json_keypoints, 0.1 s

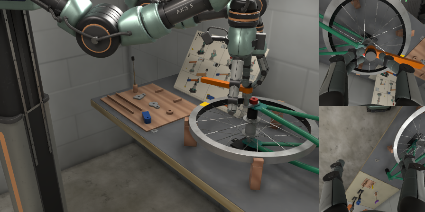R 619 -137 1159, 0 0 -100, 0 100 0, 126, tips 0 -75 146, 12 74 147, -12 74 147. L 620 193 1059, 0 0 -100, -99 15 0, 32, tips 0 25 145, 12 -24 146, -12 -24 146. Base. Camera 681 -831 1461, -29 85 -44, 95 32 -2
{"right": {"points": [619.3, -136.6, 1279.3, 619.0, -209.7, 1159.3, 619.1, -63.6, 1159.3], "thumb": [0.0, -74.9, 145.6], "index": [11.5, 73.6, 146.7], "middle": [-11.5, 73.6, 146.7]}, "left": {"points": [619.5, 192.5, 1179.4, 594.0, 196.8, 1059.4, 645.0, 189.0, 1059.4], "thumb": [0.0, 25.0, 145.3], "index": [11.5, -23.5, 146.4], "middle": [-11.5, -23.9, 146.1]}, "base": [0.0, 0.0, 0.000]}

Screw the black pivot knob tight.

{"right": {"points": [619.4, -136.6, 1279.2, 619.0, -209.8, 1159.3, 619.2, -63.7, 1159.1]}, "left": {"points": [619.8, 192.4, 1179.2, 595.2, 184.2, 1059.2, 643.7, 201.1, 1059.1], "thumb": [0.0, 24.8, 145.3], "index": [11.5, -23.2, 146.3], "middle": [-11.5, -23.5, 146.0]}, "base": [-0.1, 0.1, 0.000]}
